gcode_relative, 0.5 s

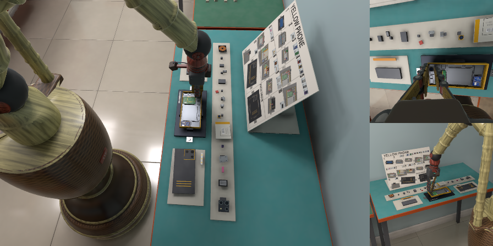R 518 294 56, -2 15 -99, 13 -98 -15, 15. Base. Camera 612 -294 835, -13 49 -86, 98 19 -3

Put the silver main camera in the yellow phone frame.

G91 G1 X0.1 Y-0.1 Z-5.4 A-0.1 B-0.2 C0.0 S30.2
